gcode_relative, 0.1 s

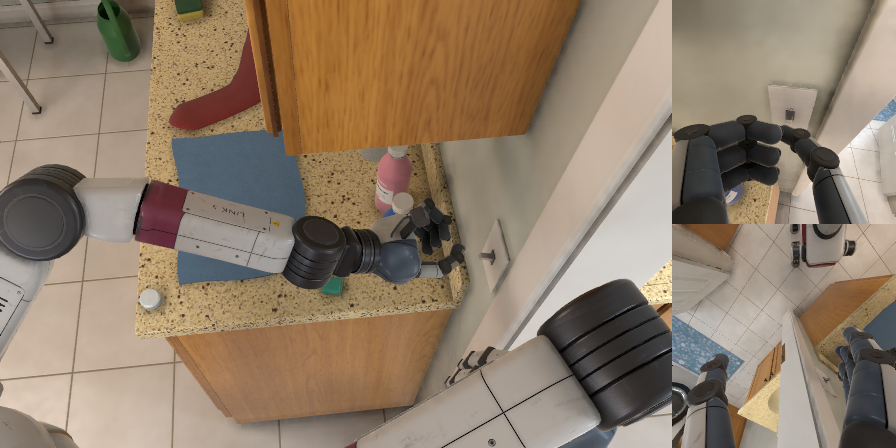R 482 -318 1407, 0 0 -100, 0 100 0, 126, tips 0 -75 145, 23 74 147, 0 74 147, -23 74 147. L 709 -129 1212, 74 -52 -44, -60 -79 -7, 0, tips 0 1 145, 23 -11 108, 0 -11 108, -23 -11 108. Camera 283 -262 2013, 38 32 -87, 63 -78 -1

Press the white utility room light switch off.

T1 G91 G1 X0.0 Y0.1 Z0.0
T2 G91 G1 X0.4 Y0.4 Z0.0
